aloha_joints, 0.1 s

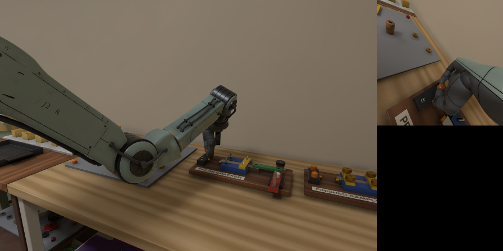R joints 21 40 74 28 -89 -44, 756 -138 41, 0 1 -100, 87 49 0, 6, tips 22 37 129, 24 71 131, 8 54 76, -13 52 67. Torso joints 577. Base. Camera -17 -432 362, 87 43 -24, 44 -90 0
[0.358, 0.703, 1.286, 0.485, -1.546, -0.767, 0.05, 0.022, 0.037, 0.129, 0.024, 0.071, 0.131, 0.008, 0.054, 0.076, -0.013, 0.052, 0.067, 0.577, 0.000, 0.000, 0.000]

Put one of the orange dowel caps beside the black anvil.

[0.358, 0.704, 1.284, 0.485, -1.545, -0.768, 0.06, 0.022, 0.036, 0.129, 0.024, 0.071, 0.131, 0.008, 0.054, 0.076, -0.013, 0.052, 0.067, 0.577, 0.000, 0.000, 0.000]
